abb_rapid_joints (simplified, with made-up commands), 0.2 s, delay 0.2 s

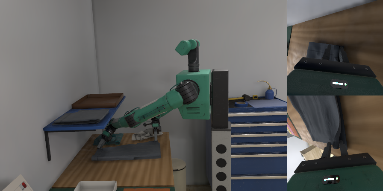R joints 36 56 -74 118 82 -50 35, 369 -128 39, -14 63 -76, 16 -75 -65, 28. L joints 63 -4 -88 41 25 -88 58, 758 75 38, 39 59 -71, 17 -80 -57, 28. Torso joints 684. Base. Camera -118 1774 753, 28 -94 -18, -96 -28 -5
T_ROB_R: MoveAbsJ [35.7,55.6,-74.0,118.1,82.3,-49.8,34.9], v10, fine, tool0;
T_ROB_R: g_MoveTo 28.0;
T_ROB_L: MoveAbsJ [63.1,-4.0,-87.6,41.4,25.4,-87.7,58.2], v10, fine, tool0;
T_ROB_L: g_MoveTo 28.2;
Set_torso [683.6];
Set_base [0.0,0.0,0.0];

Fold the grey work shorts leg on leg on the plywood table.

T_ROB_R: MoveAbsJ [36.0,60.0,-72.1,118.6,87.8,-50.7,30.0], v150, fine, tool0;
T_ROB_L: MoveAbsJ [63.9,-7.7,-86.8,38.9,25.2,-89.2,57.9], v150, fine, tool0;
Set_base [0.1,0.0,0.0];
